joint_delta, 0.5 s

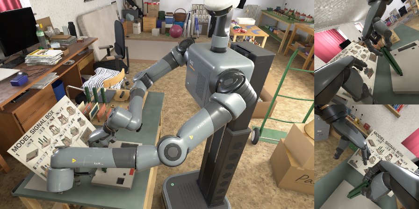R joints 56 16 -69 87 20 -93 96, 586 65 174, 1 1 -100, 94 -33 1, 13, tips 16 32 123, 25 61 125, 6 61 124, -13 42 56. L joints 53 26 -24 47 91 -76 -76, 683 126 154, 3 -27 -96, -13 95 -27, 96, tips 17 13 122, 29 -106 123, 6 -107 125, -18 -107 121. Torso joints 737. Base. Camera 475 682 829, -20 -80 -57, -97 23 1

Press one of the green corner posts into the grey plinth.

R494492493481494509507487t504530487i499483494m500485493r500500501 B500500500
